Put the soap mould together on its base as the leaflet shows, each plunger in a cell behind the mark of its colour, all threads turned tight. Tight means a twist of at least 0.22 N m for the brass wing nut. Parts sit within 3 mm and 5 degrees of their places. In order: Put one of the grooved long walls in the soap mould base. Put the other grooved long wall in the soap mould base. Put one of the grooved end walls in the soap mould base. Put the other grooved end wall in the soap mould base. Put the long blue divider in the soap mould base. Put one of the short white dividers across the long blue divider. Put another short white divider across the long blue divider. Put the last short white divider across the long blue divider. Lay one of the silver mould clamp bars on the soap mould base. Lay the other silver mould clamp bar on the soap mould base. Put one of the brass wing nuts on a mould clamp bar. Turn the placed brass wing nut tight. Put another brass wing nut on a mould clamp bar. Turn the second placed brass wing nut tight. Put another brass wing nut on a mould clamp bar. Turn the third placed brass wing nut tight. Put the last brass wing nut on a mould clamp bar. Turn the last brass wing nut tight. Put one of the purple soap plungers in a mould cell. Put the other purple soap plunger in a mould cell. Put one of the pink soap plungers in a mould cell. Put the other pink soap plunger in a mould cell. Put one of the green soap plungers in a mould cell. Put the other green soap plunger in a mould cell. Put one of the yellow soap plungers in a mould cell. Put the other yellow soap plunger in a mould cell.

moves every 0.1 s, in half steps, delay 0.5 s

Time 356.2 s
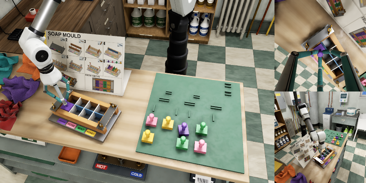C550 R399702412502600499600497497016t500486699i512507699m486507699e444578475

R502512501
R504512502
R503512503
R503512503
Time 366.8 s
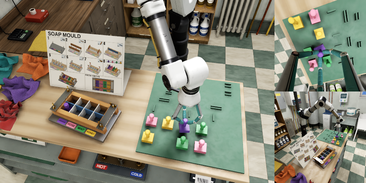C550 R534702378500600499588500548016t500487699i512507699m486508699e497568436

R365486550502466501500
R355492553502462501500
R350496555502460501500
R347498556502460501500
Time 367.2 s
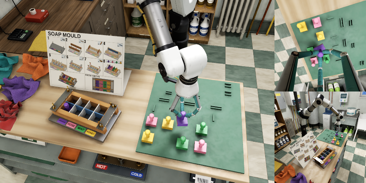C550 R529690380500600500586500551016t500487698i513507699m486508699e492562442

R348500558502460501500t500514495i479488491m520489491
R348500558502460501500t500513496i481489492m519490492
R346500557501460503500t500514495i479488491m520489491
R346498557501462503500t500513496i480489492m518490492
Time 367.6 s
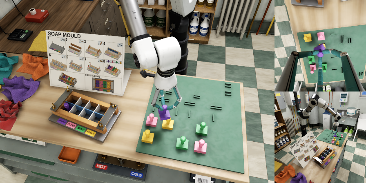C550 R510687387501600500576500565016t500487698i513507699m486508699e476561453

R346498557501462503500
R347498556502462501500
R347498556502460501500
R347498556502460501500
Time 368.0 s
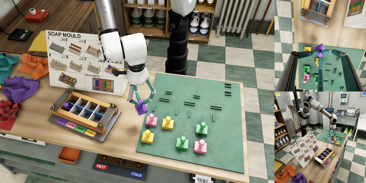C550 R485687395501600500560499580016t500487698i513507699m486508699e461563466

R347498556502460501500
R347498556502460501500
R347498556500460500500
R352500555500462500500
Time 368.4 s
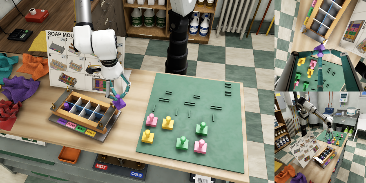C550 R461687404500600501542499591016t500487699i512507699m486508699e451565479

R365508550500464500500
R382516545501468503500
R409524533501476503500
R437528525501482503500
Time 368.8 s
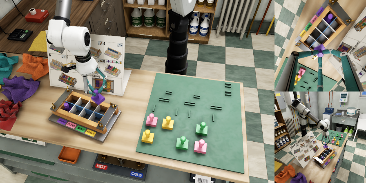C550 R436687412501600502521498598016t500487699i512507699m486508699e443570490

R463528515
R483526508
R497520503
R502514501
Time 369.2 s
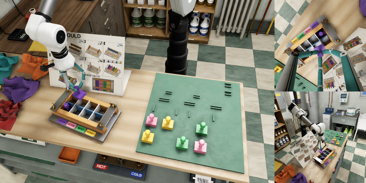C550 R413689420501600502501498600016t500487699i512507699m486508699e437577498

hold
R502502501
hold
hold
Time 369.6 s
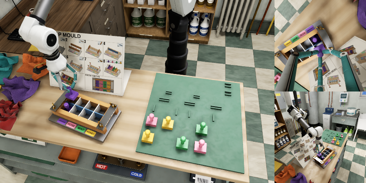C550 R405694423500600502493498600016t500487699i512507699m486508699e435582499

R504498500
hold
hold
Ri481488492m519491493
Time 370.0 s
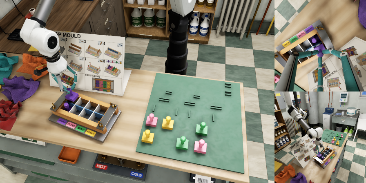C550 R404696423500600502493498600016t500487699i512507699m486508699e434582498

hold
R504496500
R507496499
hold
hold
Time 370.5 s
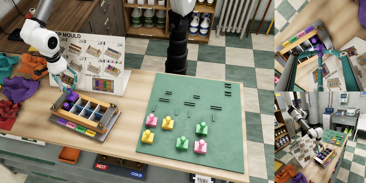C550 R404696423500600502493498600016t500487699i512507699m486508699e434583498

hold
hold
R502498501
R501502498t501513496i480489491
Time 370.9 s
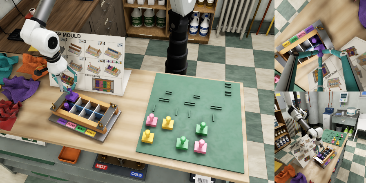C550 R405696423500600502493498600016t500487699i513507699m486508699e434583498

R501504498500502500500
R501508498
R503510499
R504512502
R504514502
R504514502
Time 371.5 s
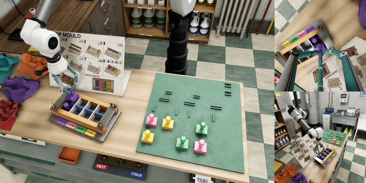C550 R405696423500600502493498600016t500487699i513507699m486508699e434583498

R504512502
R504512502
R504512502
R504512502
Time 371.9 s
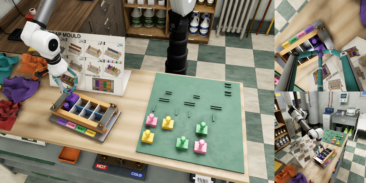C550 R405698422500600502494498600016t500487699i513507699m486508699e434584497

R502512501
R502512501
R502512501
R504512500
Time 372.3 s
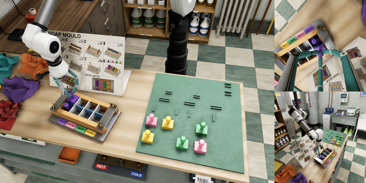C550 R405701422500600502494498600016t500487699i513507699m486508699e434585497

R504512500
R504512500t501513496m518490493
R504512502
R504512502
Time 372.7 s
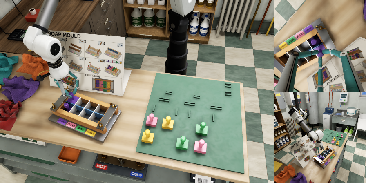C550 R404703423500600502494498600016t500487699i513507699m486508699e433586496

R504514502
R504514502
R502512501
R502510501
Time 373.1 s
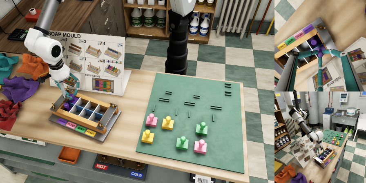C550 R405706422500600502494498600016t500487699i513507699m486508699e433587495

R502508501
R504496502t501515495i477488490m521488491
Rt501516494i476488489m522487490
Rt501516494
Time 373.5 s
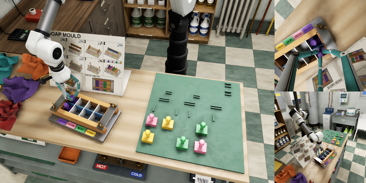C550 R405708422500600502494498600016t500487699i513507699m486508699e433588495

Rt501516494
Rt501516494i476487489
Rt501516494
Rt501512496i480490492m518490493
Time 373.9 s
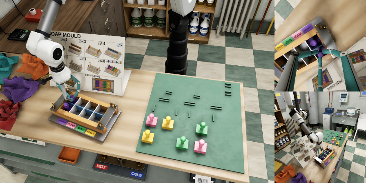C550 R405709422500600502494498600016t500487699i512507699m486508699e433589494

Rt500505499i492496498m507496498
Rt500499500i501500500m499500500
Rt500499500i501501500m499501500
Rt500499500i501501500m499501500
R502498501t500498500i501501500m498501500
Rt500495500i504502500m496502500
Rt500494500i504502500
Ri503502500
hold
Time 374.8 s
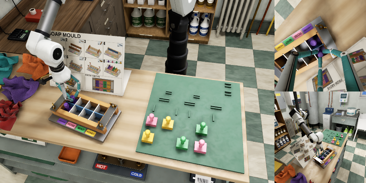C550 R405709422500600502494498600020t500485699i515508699m484509699e433589494

hold
hold
hold
R504496502
R504492502
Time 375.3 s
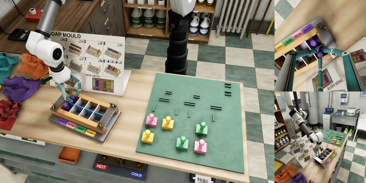C550 R405709422500600502494498600031t500478699i519511699m481511699e433589494

R504482502
R506470501
R519458495
R535450489
R564454482
R591460472
R621474463498500499500
R641484457
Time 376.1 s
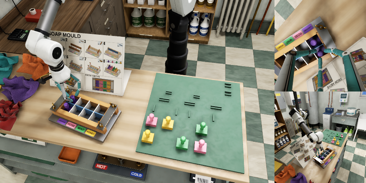C550 R405707422500600502494498600031t500478699i519511699m481511699e433588495

R656492452
R661496450e524490439
R664498449e525496432
R663498451e525500428
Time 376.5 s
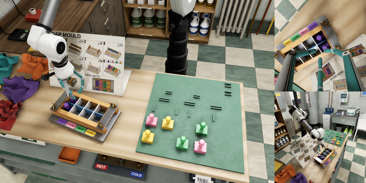C550 R412700420500600502494498600031t500478699i519511699m481511699e435582495

R663498451498500499500e529504423
R665498452
R665498452
R662498453
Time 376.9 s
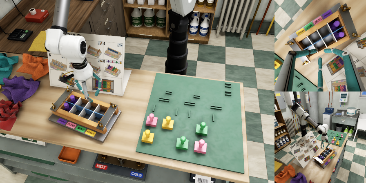C550 R435698412500600501494499600031t500478699i519511699m480511699e440576488

R658500453
R648504455
R627508464
R602510472
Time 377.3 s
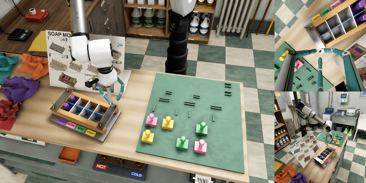C550 R461698404499600501494499600031t500478699i519511699m480511699e445575477

R569512482
R542510490
R521508496496500498500
hold
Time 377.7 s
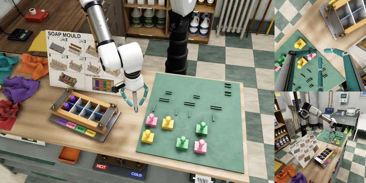C550 R488699395499600501494499600031t500478699i519511699m480511699e452579460

hold
hold
hold
hold
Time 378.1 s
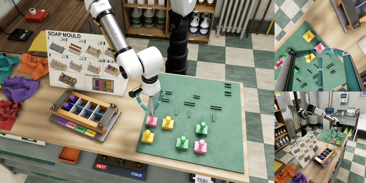C550 R499701392500600501494499600031t500478699i519511699m480511699e455583455

hold
R498496504
R498496506
hold
R498496506
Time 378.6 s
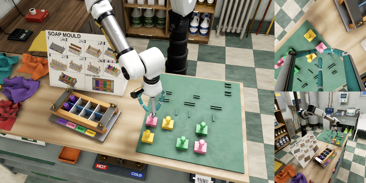C550 R500701391500600500494500600031t500478699i519511699m480511699e455583455

hold
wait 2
R500504504
R499512506
R498524506502500501500
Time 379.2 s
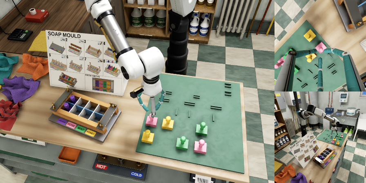C550 R500701391500600500494500600031t500478699i519511699m480511699e455583455

R498532506
R498538504
R498538504
R498530504
R500522504
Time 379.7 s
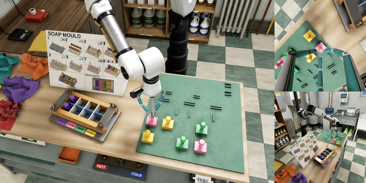C550 R500702392500600500494500600031t500478699i519511699m480511699e454583455

hold
hold
hold
hold
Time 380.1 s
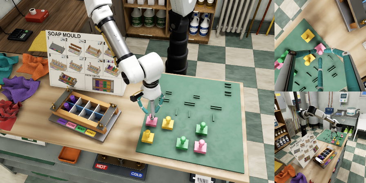C550 R499708392500600501494499600031t500478699i519511699m480511699e455586453

Rt500504500i496498500m505498500
Rt500509500m509495500
Rt500504500i496498500m504498500
Rt500499500i496498500m504497500
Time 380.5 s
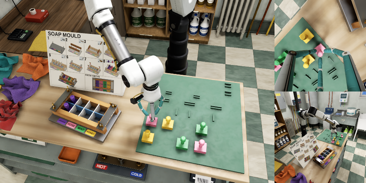C550 R499711392500600501494499600031t500478699i519511699m480511699e455588452

Rt500498500i496498500m499500500
Rt500504499i496497498m505497498
Rt500511497i489494495m513493495
Rt500514495i485491493m517490493
Rt500515495i482490493m519488492
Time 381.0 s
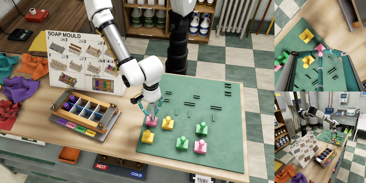C550 R499711392500600500494500600021t500484699i515509699m486509700e455588452

hold
hold
R501490503
R501482503
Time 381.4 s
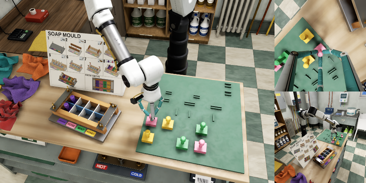C550 R499711392500600500494500600017t500484699i512507699m487508699e455588452

R501466503
R501452503
R501434503
R498420504
R491414505500502500500
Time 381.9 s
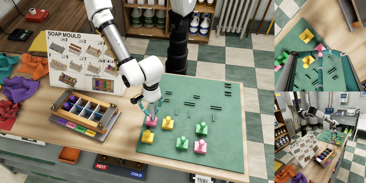C550 R499711392500600501494499600016t500485698i512507698m487508699e455588452

R482416507
R458430510500504500500
R433444514501504498500
R398462519501506498500
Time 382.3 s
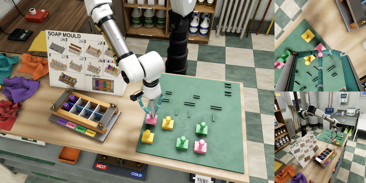C550 R499705392500600500494500600016t500485698i512507698m487508699e455584454

R372476523502508501500
R351486527502510501500
R342492527502510501500
R337496529502512501500
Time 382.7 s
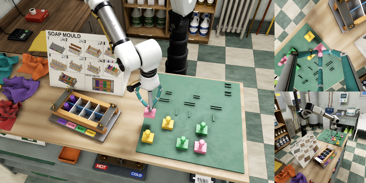C550 R497692392500600500495500600016t500485698i512507698m487508699e454577460

R335498529502512501500
R335498529501512503500e464524543
R337498529502510501500e466530538
R337498529501510503500i483491494m519488492
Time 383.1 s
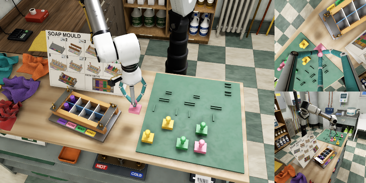C550 R479688395500600501499499600016t500485698i512507698m487508699e449574470

R339498530501510503500
R353504528501510503500
R370512524501508503500
R398522519500506500500
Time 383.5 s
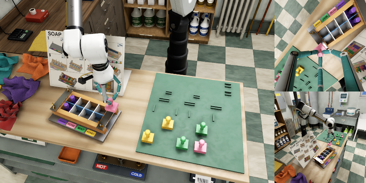C550 R453687399501600502505498600016t500485698i512507698m487508699e444574480

R425528513499506502500
R455530509
R480528506501502503500
R494520504
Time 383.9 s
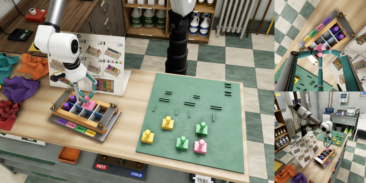C550 R427688404500600502511498599016t500485698i512507699m487508699e440578485

R501514503
R502508501
hold
hold
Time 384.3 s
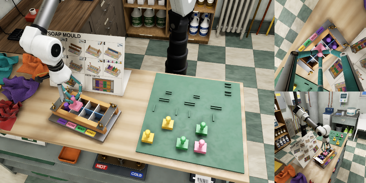C550 R413692406501600502514498599016t500485698i512507699m487508699e437583485

hold
R504498502498500499500
hold
hold
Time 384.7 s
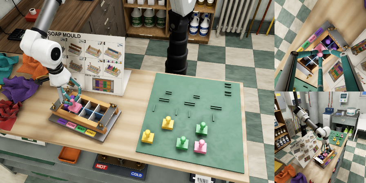C550 R411695406500600503514497599016t500485698i512507699m487508699e437585484

hold
hold
Ri482491493m520488492
hold
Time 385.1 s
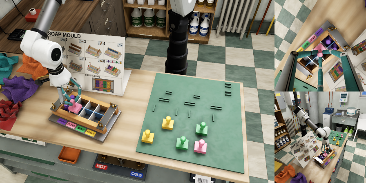C550 R411696406500600503514497599016t500485698i512507699m487508699e437585484

R504498500
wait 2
R504498502
R504502502500498500500
R504506502
R504510502
R504510502500498500500
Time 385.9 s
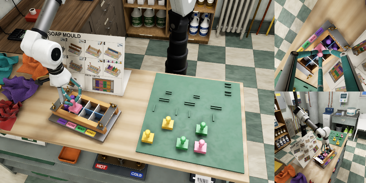C550 R412696406501600502514498599016t500485698i512508699m487508699e437585484

R504512502
R504512502
R504512502
R502512501
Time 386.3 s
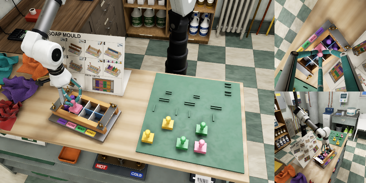C550 R412697406501600502513498599016t500485698i512508699m487508699e437586484

R504512502
R502512501
R504512502
R504512502
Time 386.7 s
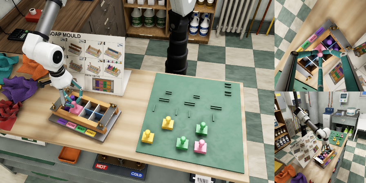C550 R412699406501600502513498599016t500485698i512508699m488508699e436587483

R504512502
R504514502
R504514502
R501512503
